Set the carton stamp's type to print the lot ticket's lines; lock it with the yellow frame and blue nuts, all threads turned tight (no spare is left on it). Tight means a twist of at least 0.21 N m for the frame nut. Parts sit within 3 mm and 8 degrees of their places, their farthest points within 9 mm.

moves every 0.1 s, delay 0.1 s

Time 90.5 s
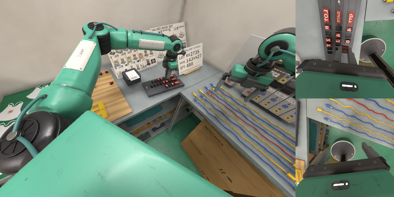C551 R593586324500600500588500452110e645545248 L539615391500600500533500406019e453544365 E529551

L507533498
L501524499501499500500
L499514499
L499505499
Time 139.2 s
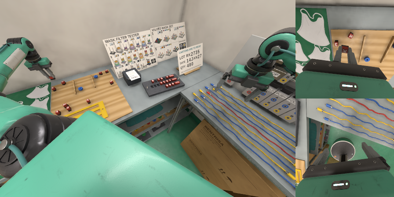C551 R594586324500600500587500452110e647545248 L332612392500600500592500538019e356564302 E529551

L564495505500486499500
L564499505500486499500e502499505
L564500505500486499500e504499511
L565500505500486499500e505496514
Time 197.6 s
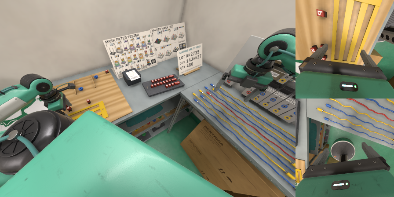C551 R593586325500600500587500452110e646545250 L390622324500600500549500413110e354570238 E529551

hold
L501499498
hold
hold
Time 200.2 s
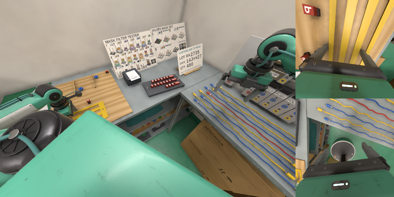C551 R593586325500600500588500452110e646545249 L391637325499600500549500413110e353569241 E529551

L500503499
L500501499500500500460
L500501499500500499460
L500501499500500499460
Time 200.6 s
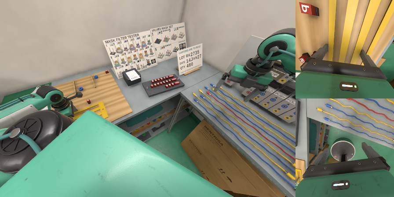C551 R593586325500600500588500452110e646545249 L391638325499600501549501413105e352567241 E529551

L500501499500500500490
L500501499500500500490
L500501499500500500490
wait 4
L500496499
L500490499
L501478499e500497498
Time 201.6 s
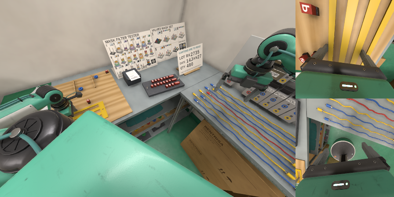C551 R593586325500600500588500452110e647545249 L391637324499600500550501413105e353566241 E529551

L502468499e501498500
L505468500e500498504
L510476503e497497509
L522487507e495501523
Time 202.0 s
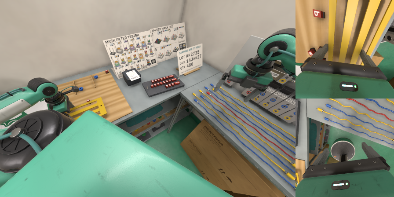C551 R593586325500600500588500452110e646545249 L393626325499600501550501413105e352565242 E529551

L533495511500501500500e493502537
L542498515e492502549
L546498516500502499500e494499557
L548498517e498499564
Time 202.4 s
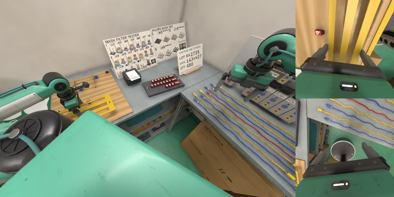C551 R593586325500600500588500452110e647545249 L407625331499600501549501413105e350566254 E529551

L548498518500502499500e502496568
L547498519e508494571
L547498520500502500500e512492572
L546498520
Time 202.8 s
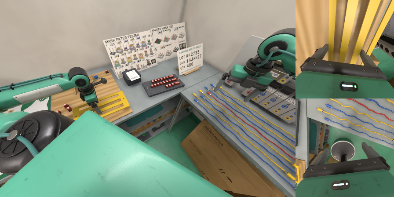C551 R593586325500600500588500452110e646545249 L427625339499600500547501412105e350564282 E529551

L546498520
L546498521500502499500
L545498522
L545498523500502499500
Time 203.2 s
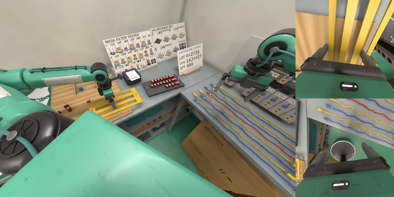C551 R593586324500600500588500452110e646545249 L447625348499600500545500411105e359559312 E529551

L545498523
L545498523500501499500
L544498524e541489543
L543498525500502499500e543489539
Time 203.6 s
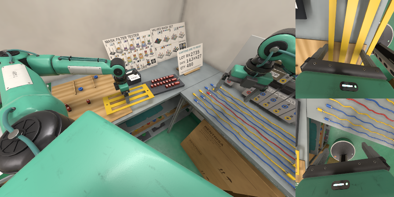C551 R593586324500600500588500452110e646545248 L466625358499600499544500410105e375555334 E529551

L543497526e543490535
L543498526501502500500
L543498527
L542498527500501499500
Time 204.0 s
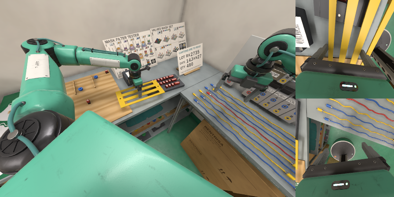C551 R593586324500600500588500452110e646545248 L485625370499600500541500409105e394550349 E529551

L541498528500501499500
L541497529501502499500e544497519
L541498529e546497517
L541497530e547500515
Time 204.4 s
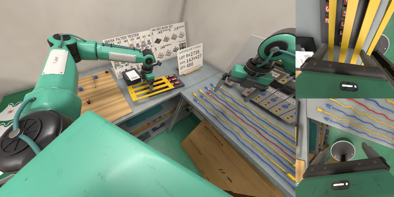C551 R593586324500600500588500452110e646545248 L502625383499600500540500408105e412549359 E529551

L539498530500501499500e547504513
L537499530500502499500e545505510
L534499528e542504507
L526501522
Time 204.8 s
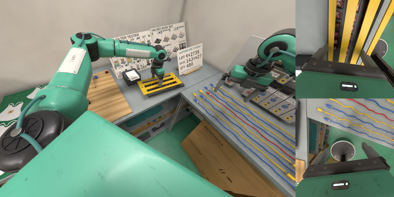C551 R593587324500600500588500452110e646545248 L519625396500600499538499408105e431550364 E529551

L517503515501501500500
L507504507
L501502502
hold
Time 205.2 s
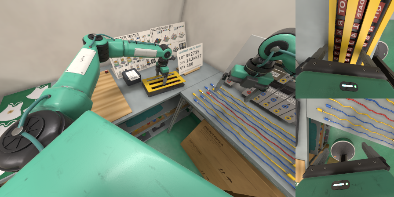C551 R593586324500600500588500452110e646545248 L526627401499600500537500407105e442552365 E529551

L499498499500500499500
hold
hold
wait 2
L499498498
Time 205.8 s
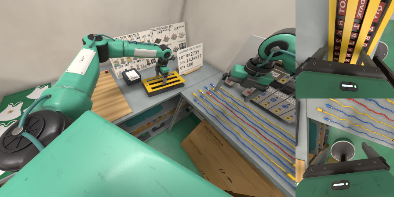C551 R593586324500600500588500452110e646545248 L526627401500600500537500407105e442552365 E529551

hold
L499497499
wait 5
L500499498
L500500498
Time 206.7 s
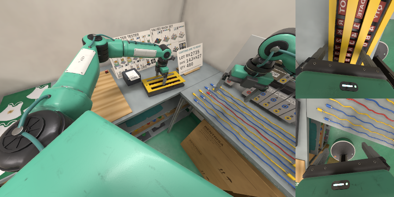C551 R593586324500600500588500452110e646545248 L525627401500600500537500407105e441552365 E529551

L500501498500499500500
L500502498
L500503498
L500503499
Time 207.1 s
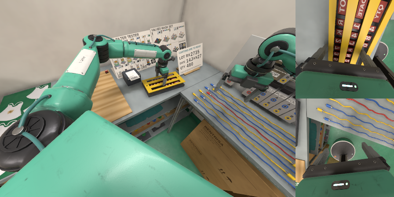C551 R593586324500600500588500452110e646545248 L526629401500600500538500408105e442553365 E529551

L500503499
L500503499
L499502499
L499502499
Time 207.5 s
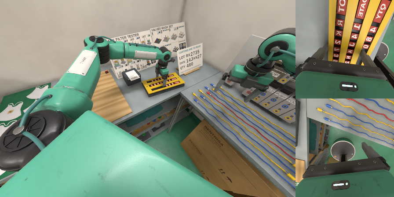C551 R593586324500600500588500452110e646545248 L526631401500600500538500407105e442554366 E529551

L499503499
L500503499
L500503499
L500503499
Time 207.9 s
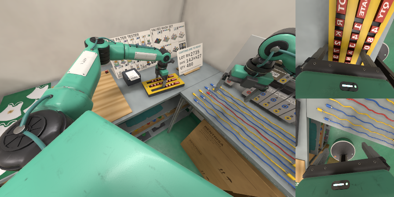C551 R593586324500600500588500452110e646545248 L526633401500600500538500407105e442555366 E529551

hold
L499500499
hold
hold
L500498499500500500500
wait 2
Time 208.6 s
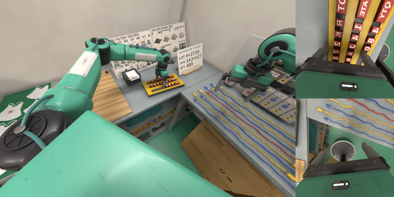C551 R593586324500600500588500452110e646545248 L526634401500600501538501407105e442556366 E529551

hold
L499499499500500500510
hold
hold
hold
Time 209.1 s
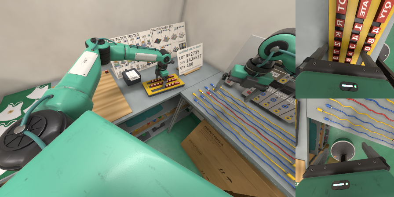C551 R593586324500600500588500452110e646545248 L526634401499600500538501407110e442556366 E529551

L500498499
L500496499
L499488498499499499500
L497475498
L491465497500496500460
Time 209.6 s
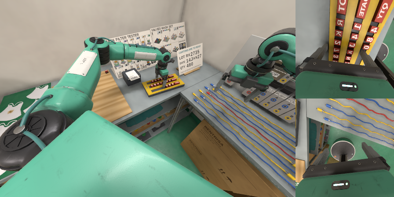C551 R593586324500600500588500452110e646545248 L525631401500600500539500408110e442555366 E529551

L479460493500488501460e480480497
L465462491500480501460e466480494
L451472489500473500466e453485490
L441484488500467500500
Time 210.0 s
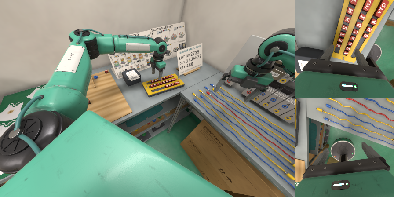C551 R593586324500600500588500452110e646545248 L515615399500600500557500418060e431547364 E529551

L437492489500464500500
L436497491499464501500
L437500494499464501500
L438500497499463501500e453503475
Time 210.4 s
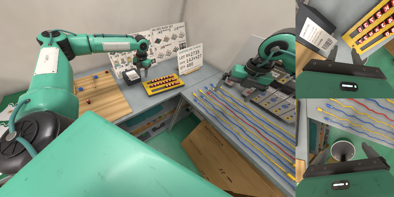C551 R593586324500600500588500452110e646545248 L488613395500600500591500458046e407546356 E529551

L439499499500463501500
L439498501500464501500
L439499503500464501500
L440499506500464501500
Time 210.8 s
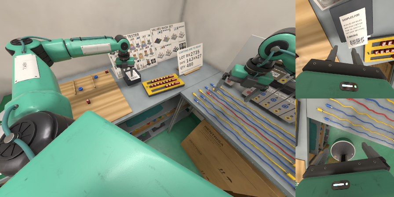C551 R593586324500600500588500452110e646545248 L462613395500600500599500511046e387548345 E529551

L440499509500464501500
L440499511500464501500
L442499514500464500500
L442499516500464501500
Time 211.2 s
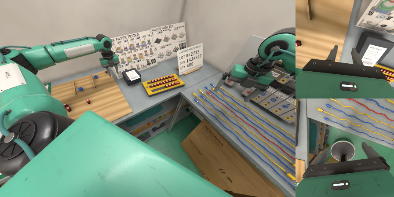C551 R593586324500600500588500452110e646545248 L436613400500600499579500561046e374553332 E529551

L442499519500464501500
L443499521501464501500
L443501524501464501500
L445507525500466501500e503498503
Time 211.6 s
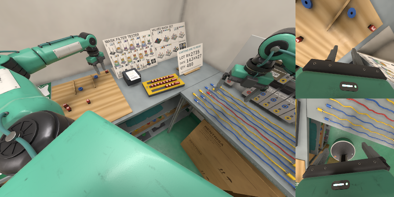C551 R593586324500600500588500452110e646545248 L411613409500600499537501593046e368555326 E529551

L450519524500469501500e508497509
L460529521501475501500e510499512
L474534514501483501500e510502512
L487531507501491501500e509503510
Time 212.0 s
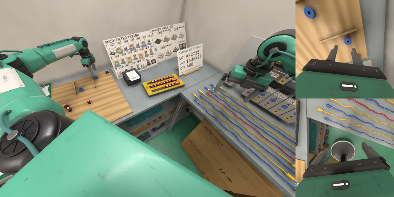C551 R593587324500600500588500452110e647545248 L391623419501600499495501600046e370555328 E529551

L496521502e506502507
L500510500
hold
hold
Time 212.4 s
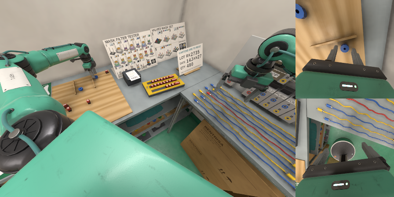C551 R593586324500600500588500452110e647545248 L389631420500600499490501599046e372556330 E529551

hold
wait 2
L502498498
hold
hold
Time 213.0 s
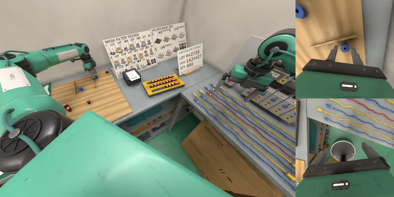C551 R593586324500600500588500452110e647545248 L389631420500600499490500600046e372556330 E529551

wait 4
L501501499
L501504500
L501506500
L500506499
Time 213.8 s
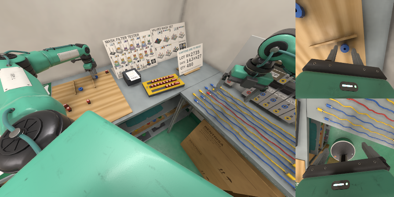C551 R593586324500600500588500452110e647545248 L390633420500600500490500600046e372556331 E529551

L501504499
L501502499
L501501498
L500500498
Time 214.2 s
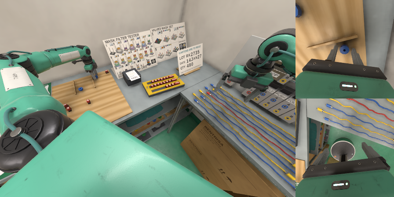C551 R593586324500600500588500452110e647545248 L390635420500600499490501600046e373556331 E529551

hold
L500498499500500500460
L501498499500500500460
L501498499500500500460
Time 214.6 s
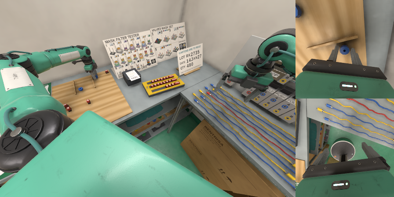C551 R593586324500600500588500452110e647545248 L390635420500600499490501600031e373556331 E529551

hold
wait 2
L500495498
L501490498
L502479498
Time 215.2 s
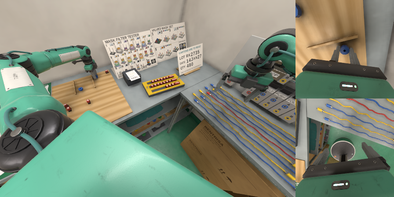C551 R593586324500600500588500452110e647545248 L390635420500600499490501600031e373556331 E529551

L507467497
L521459492500501500500
L537457487500503500500
L550463483500504500500
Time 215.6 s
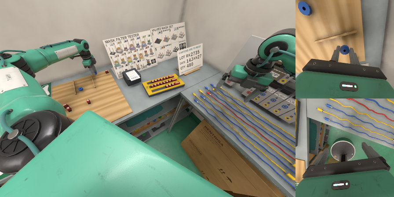C551 R593586324500600500588500452110e647545248 L396621418500600500491500600031e371555328 E529551

L557473481500504500500
L560485480500504500500e508493509
L560493480499504500500e512493513
L561498479499505499500e514492515
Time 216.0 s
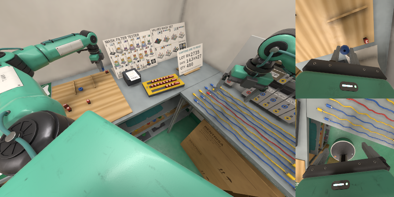C551 R593587324500600500588500452110e646545248 L416612412499600500497500600031e371554330 E529551

L560499479500505499500
L560498479500504500500
L560499479500504500500
L560499480500504499500
